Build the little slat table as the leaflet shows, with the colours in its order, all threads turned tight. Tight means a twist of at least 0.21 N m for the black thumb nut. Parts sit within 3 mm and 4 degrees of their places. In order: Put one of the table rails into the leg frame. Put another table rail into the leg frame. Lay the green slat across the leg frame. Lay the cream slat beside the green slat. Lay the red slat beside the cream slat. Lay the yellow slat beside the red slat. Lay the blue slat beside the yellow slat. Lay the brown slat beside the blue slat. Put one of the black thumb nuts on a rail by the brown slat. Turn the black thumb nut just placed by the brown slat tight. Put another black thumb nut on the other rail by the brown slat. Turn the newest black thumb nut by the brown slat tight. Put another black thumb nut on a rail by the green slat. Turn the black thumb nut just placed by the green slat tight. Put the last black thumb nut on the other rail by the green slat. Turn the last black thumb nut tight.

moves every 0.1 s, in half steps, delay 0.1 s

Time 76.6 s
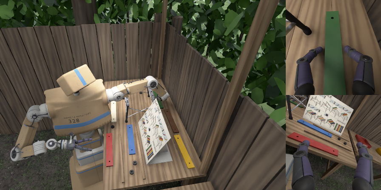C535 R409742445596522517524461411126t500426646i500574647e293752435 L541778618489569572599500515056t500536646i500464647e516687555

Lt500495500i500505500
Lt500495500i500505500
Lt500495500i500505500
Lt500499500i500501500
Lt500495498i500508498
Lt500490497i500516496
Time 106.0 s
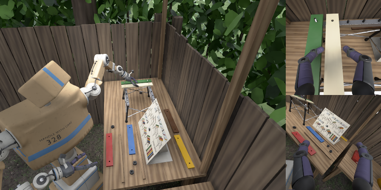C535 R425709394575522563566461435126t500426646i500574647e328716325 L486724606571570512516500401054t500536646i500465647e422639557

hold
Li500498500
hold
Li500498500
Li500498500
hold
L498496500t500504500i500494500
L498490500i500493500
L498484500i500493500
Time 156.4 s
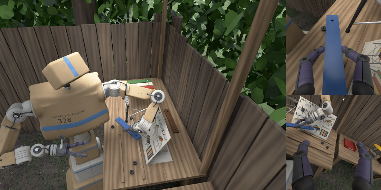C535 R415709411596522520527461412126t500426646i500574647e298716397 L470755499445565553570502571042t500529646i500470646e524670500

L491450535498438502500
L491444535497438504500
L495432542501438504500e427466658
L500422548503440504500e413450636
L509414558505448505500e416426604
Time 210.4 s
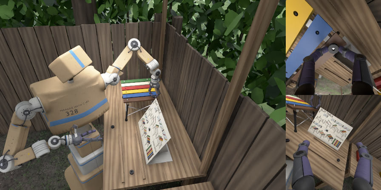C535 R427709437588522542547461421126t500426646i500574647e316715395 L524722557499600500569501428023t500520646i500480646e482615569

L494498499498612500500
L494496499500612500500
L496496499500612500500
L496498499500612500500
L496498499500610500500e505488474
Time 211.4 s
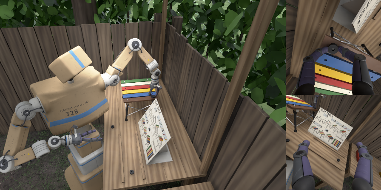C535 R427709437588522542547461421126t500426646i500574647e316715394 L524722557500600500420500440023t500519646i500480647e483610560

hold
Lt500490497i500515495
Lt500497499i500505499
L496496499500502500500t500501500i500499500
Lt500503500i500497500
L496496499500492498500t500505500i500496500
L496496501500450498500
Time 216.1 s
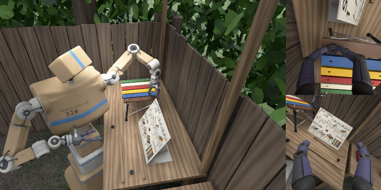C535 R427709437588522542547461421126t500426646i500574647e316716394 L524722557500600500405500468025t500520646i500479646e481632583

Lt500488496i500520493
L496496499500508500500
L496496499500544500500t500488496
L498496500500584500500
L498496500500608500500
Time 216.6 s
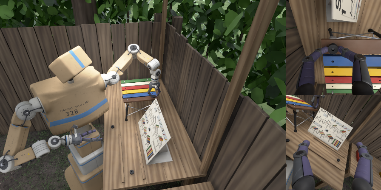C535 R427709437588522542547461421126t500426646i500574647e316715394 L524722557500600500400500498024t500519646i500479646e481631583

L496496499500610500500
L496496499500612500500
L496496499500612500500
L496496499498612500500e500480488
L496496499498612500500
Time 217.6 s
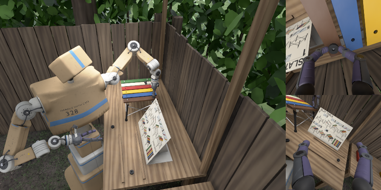C535 R427709437588522542547461421126t500426646i500574647e316715394 L524722557500600500538500593024t500521646i500480646e481623577

L496498499500612500500
L496498499498610500500
L496496499498612500500
L496496499500612500500
L496498499500612500500
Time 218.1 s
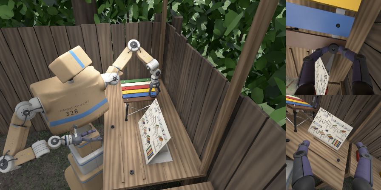C535 R427709437588522542547461421126t500426646i500574647e316715394 L524722557500600500598500518024t500521646i500480646e481619574

L496498499500610500500
L496496499500610500500
L496496499500610500500
L496498499498614500500
L496498499498612500500
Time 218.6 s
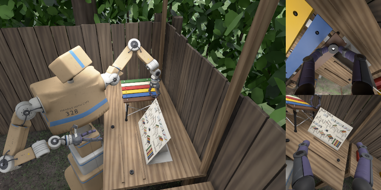C535 R427709437588522542547461421126t500426646i500574647e316715394 L524722557500600500570500428024t500520646i500480646e482615569

L496496499500612500500
L496496499500612500500
L496498499500610500500
L496498499500612500500
L496496499500610498500e505486474
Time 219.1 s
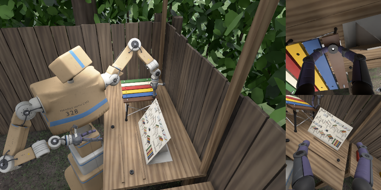C535 R427709437588522542547461421126t500426646i500574647e316715394 L524722557500600500477500403024t500520646i500479646e483612564

L496496499498612500500
L496498499500604500500
L496498499500568500500
L496496499500528500500
hold
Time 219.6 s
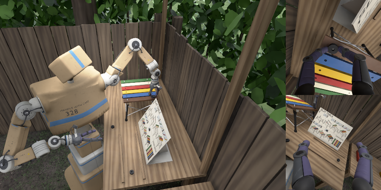C535 R427709437588522542547461421126t500426646i500574647e316715394 L524722557500600500420500440024t500520646i500479647e483610560

hold
L496496499500500500500t500491496i500515495
Lt500497499i500505499
Lt500501500i500499500
L498496502498492498500t500503500i500497500
L498498502498452498500t500505500i500496500
L498498502498408500500
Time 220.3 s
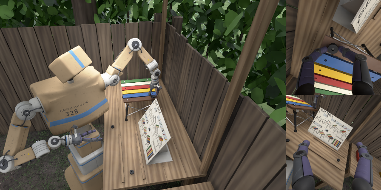C535 R427709437588522542547461421126t500426646i500574647e316715394 L524722557500600500428500431031t500523646i500476647e483610561

L498498502500384502500t500503500
L498496500500380500500
L498496500500380500500t500501500
L496496499500378500500
L498496502500380500500
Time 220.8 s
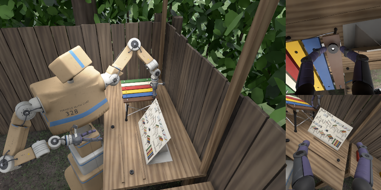C535 R427709437588522542547461421126t500426646i500574647e316715394 L524722557500600499525499403036t500526646i500474647e482614567

L498496500500380500500
L498498500500380500500
L496498501500380500500
L496498501500378502500
L498496500500382502500
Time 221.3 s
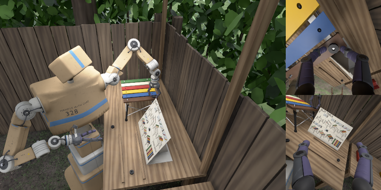C535 R427709437588522542547461421126t500426646i500574647e316715394 L524722557500600500597500476036t500526646i500474647e481618573

L498496500500378500500
L496496499500380500500
L496496501500382500500
L498498500500380500500
L498498500500378500500
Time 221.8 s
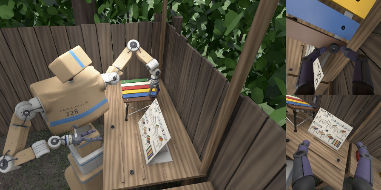C535 R427709437588522542547461421126t500426646i500574647e316715394 L524722557500600500568500574036t500526646i500474647e481622577

L498496502500378502500
L496496501498380502500
L496498499500378500500
L496498499500380500500
L498498500500382500500
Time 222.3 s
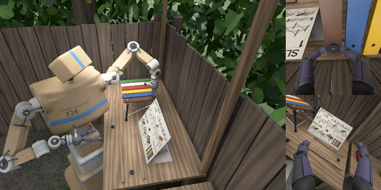C535 R427709437588522542547461421126t500426646i500574647e316715394 L524722557500600500466500594036t500526646i500474647e481627580

L498496502500380500500
L498496500500388500500
L496496499500428500500
L496498499500472500500
hold
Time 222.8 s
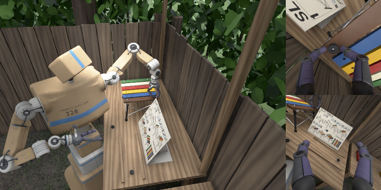C535 R427709437588522542547461421126t500426646i500574647e316715394 L524722557500600500411500545036t500526646i500474647e481630582

hold
L498496502t500496500i500506499
hold
Lt500496500
Lt500496500i500505500
Lt500496500i500499500
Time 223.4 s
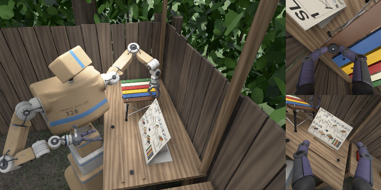C535 R427709437588522542547461421126t500426646i500574647e316715394 L524722557500600500411500546027t500521646i500478647e481630582

Lt500496499i500506498
Lt500487495i500522492
Lt500478490i500535483
L498496500500508500500t500475488i500537480
L496496499500546500500t500474488i500537480e501488492
L496496499500588500500
L496496499500612500500
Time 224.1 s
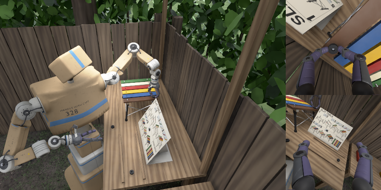C535 R427709437588522542547461421126t500426646i500574647e316715394 L524722557500600500429500571022t500519645i500480646e481628581

L498496500500616500500
L498496500500618498500
L496496499500618498500
L496496499500616500500
L496496499500616500500
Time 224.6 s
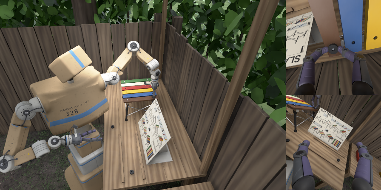C535 R427709437588522542547461421126t500426646i500574647e316715394 L524722557500600500525500597022t500519645i500480646e481624578

L496496499500618500500
L496496499500618500500
L496496497500614500500
L496496499500612498500
L496496499500588498500
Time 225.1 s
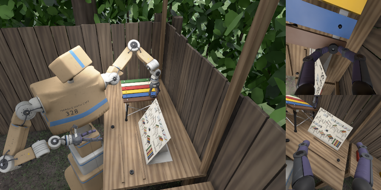C535 R427709437588522542547461421126t500426646i500574647e316715394 L524723557500600500596500529022t500519645i500480646e481620575

L494496499500562500500
L494496499500546500500
L496496499500542500500
L496496499500542500500
L496496499500542500500
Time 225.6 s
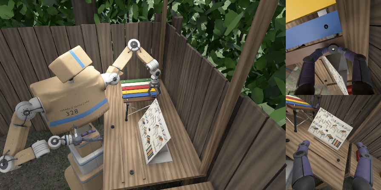C535 R427709437588522542547461421126t500426646i500574647e316715394 L524723557500600500598500483022t500519646i500481646e481618573

L494496499500542500500
L494496499500542500500
L496496499500544500500
L496496499500542500500
L494496499500542500500
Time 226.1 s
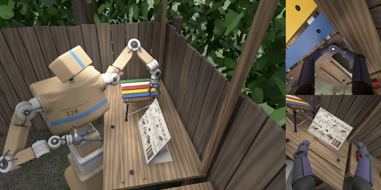C535 R427709437588522542547461421126t500426646i500574647e316715394 L524723557500600500585500447022t500519645i500480646e481617571

L494496499500542500500
L496496499500544500500
L496496499500544500500
L494496499500542500500
L494496499498540500500
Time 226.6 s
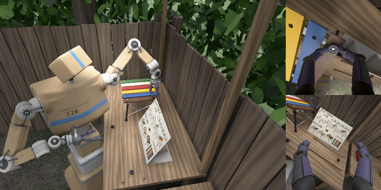C535 R427709437588522542547461421126t500426646i500574647e316715394 L524723557500600500560500420022t500519645i500480646e482615569

L496496499498532500500
L496496499500522500500
L494496499500516500500
L494496499500516500500
L496496499500516500500e501494490
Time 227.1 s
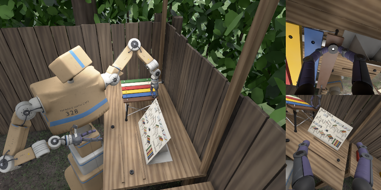C535 R427709437588522542547461421126t500426646i500574647e316715394 L524723557500600499542500409022t500519645i500480646e482615569

L498496500500494500500
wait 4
Lt500485494i500522491
Lt500499500i500502500
Lt500502500i500498500
Lt500504500i500497500
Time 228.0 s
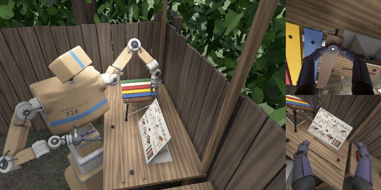C535 R427709437588522542547461421126t500426646i500574647e316715394 L524723557500600500545500411024t500520646i500479646e482614568

L496498501t500505500i500496500
Lt500505500i500496500
hold
Li500499500
hold
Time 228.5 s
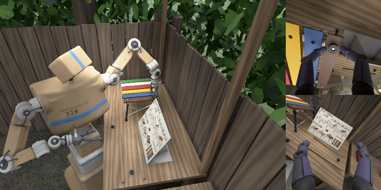C535 R427709437588522542547461421126t500426646i500574647e316716394 L524723557500600499544500410037t500527646i500474646e482614568

hold
L498490500t500504500i500496500
L498484500
L498476500
L496468501e485490504
L496452499e476490511
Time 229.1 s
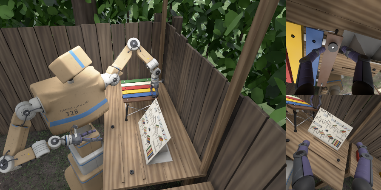C535 R427709437588522542547461421126t500426646i500574647e316715394 L524718557500600500544500410044t500531646i500470646e480612568

L492438497500498500500e469492518
L481438489500482500500e464496526
L468444482498468500500e464504532
L464456481500464500500e470508528
L466462483500466502500e479508521
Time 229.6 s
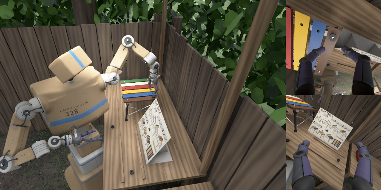C535 R427709437588522542547461421126t500426646i500574647e316715394 L519705554501600499560499420044t500531646i500470646e470612575

L475474489500476502500e490506513
L485482492502486502500e497506508
Le502504502
hold
hold
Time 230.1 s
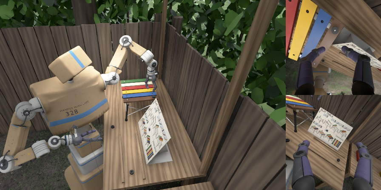C535 R427709437588522542547461421126t500426646i500574647e316716394 L516701552500600500569500428044t500531646i500470646e469613577

B501498503
B504491513
B508480528
B513470543
L493494493500500498500 B518462555
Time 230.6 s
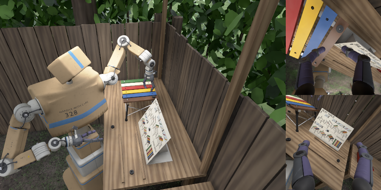C535 R427708433585522548553461424126t500426646i500574647e319715383 L507701555500600500574500433044t500531646i500470646e458613576

L496496497 B521455565
B524450573
B525448575
B525449575
B524450573
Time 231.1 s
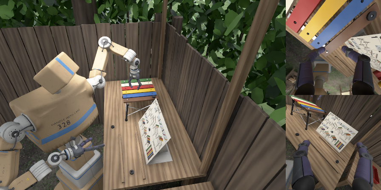C535 R430709420570522568570461440126t500426646i500574647e339716344 L476701558501600500589499454044t500531646i500470646e424613566

B522454567
B519460558
B514469545
B509479530
B505489516
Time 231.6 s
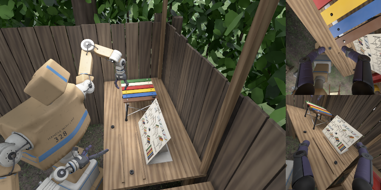C535 R434709410556521580580461455126t500426646i500574647e359716319 L454701554501600500596499472044t500531646i500470646e400613553

hold
hold
hold
hold
hold
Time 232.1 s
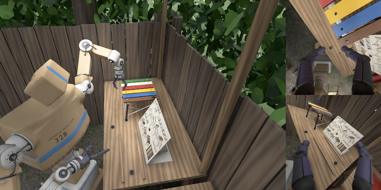C535 R434709411555522581581461455126t500426646i500574647e360716318 L453701555500600500596500472044t500531646i500470646e399613553

L498506486496490501500e506516515
L502520472492478503500e512534528
L506538452485468504500e522546533
L510550437481464508500e532548532
L512556423476462511500
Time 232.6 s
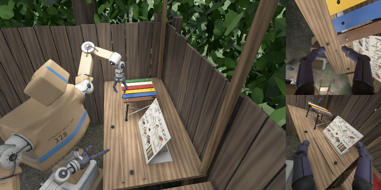C535 R434709411555522581581461455126t500426646i500574647e360716318 L454709546498600490600502492044t500531646i500470646e404622559

L514560413474462511500
L514560407476462513500
L517558405476462513500
L519556404478464515500
L519552404480464515500
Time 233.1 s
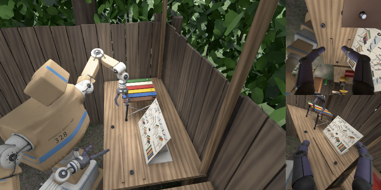C535 R434709411555522581581461455126t500426646i500574647e360715318 L459725522492594468596516524044t500531646i500470646e417638565

L521548402482464516500
L521542402484466514500
L524538398488466515500
L526534396492468515500
L526530396496470516500
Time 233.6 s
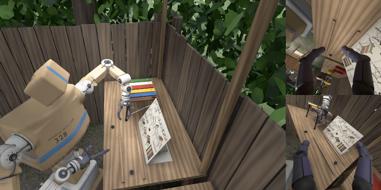C535 R434709411555522581581461455126t500426646i500574647e360715318 L465736495491588454581534548044t500531646i500470646e433662563

L526528394500470514500e574608443
L527526391504472515500e582584426
L524522392508474513500e586554415
L524520392515474510500e587530403
L525518390519474509500e590512387
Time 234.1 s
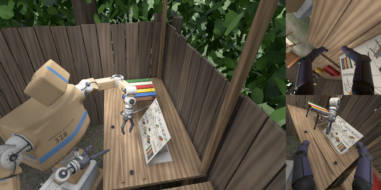C535 R434709411555522581581461455126t500426646i500574647e360716318 L472744468490590457561540568044t500531646i500470646e453682544

L523516386523476507500e588494370
L519516386526476503500e580478355
L517516385528476502500e568462339
L515520387530476500500e549452325
L512524391533478498500e525450314
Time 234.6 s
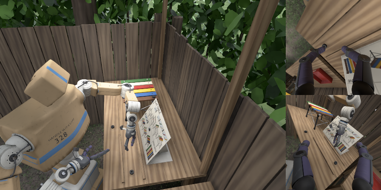C535 R434709411555522581581461455126t500426646i500574647e360716318 L478750439493597477543523587044t500531646i500470646e472675505

L508530390533476494500e495456306
L504540406529476494500e469472318
L502550422521478495500e452490342
L501558446513482496500e451510385
L498554469504488497500
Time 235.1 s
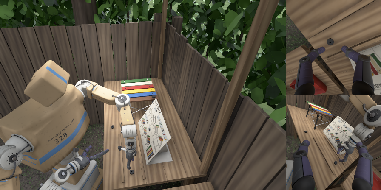C535 R434709410555521581581461455126t500426646i500574647e360716318 L480761417500600500525500597044t500531646i500470646e464669463

L496544487
L496526497498498500500
L496512503
hold
hold
